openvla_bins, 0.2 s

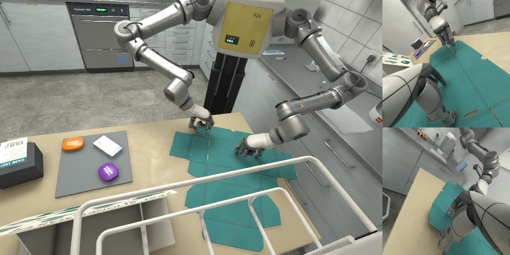R 47 7 926, 1 75 66, 99 9 -11, 22, tips 15 22 124, 18 73 123, 7 47 80, -11 43 72. L 241 116 861, -12 69 72, 99 13 5, 47, tips 12 -7 133, 16 -92 134, 7 -47 81, -11 -43 71. Base. Camera 686, 12 -69 -72

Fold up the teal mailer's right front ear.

136 120 119 128 128 128 16 128 130 127 128 128 128 128 128 128 128 128 128 128 128 128 128 128 128 107 128 127 128 128 127 128 128 128 128 128 128 128 128 128 128
